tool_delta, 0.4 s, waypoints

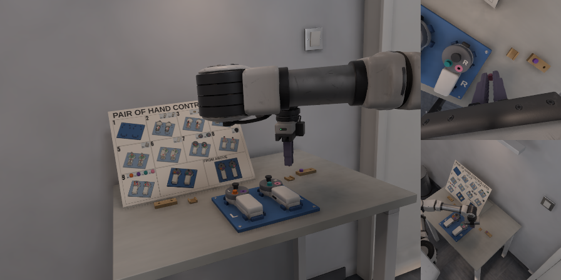R 204 276 802, 1 100 1, 44 -1 90, 10. Base. Camera 361, -2 23 97, 100 9 0

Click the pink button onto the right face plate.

R519432513500501473490 B500500500
